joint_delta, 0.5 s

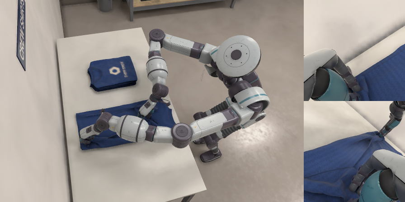R joints 126 43 -97 124 -128 70 -109, 680 -30 24, 0 -1 -100, 95 30 -1, 18, tips 21 39 154, 30 77 155, 6 77 155. L joints 123 12 -90 44 66 -57 39, 1079 39 41, 0 -1 -100, -100 1 0, 0, tips 22 -50 151, 30 -69 155, 5 -68 153. Torso joints 290. Base. Camera 980 808 1509, -21 -53 -82, -96 29 6

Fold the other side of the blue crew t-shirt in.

R500500500499500500500513t500493500i500507500m499506500 L500500500499500500499500t501485494i499514495m500504498 B500500500
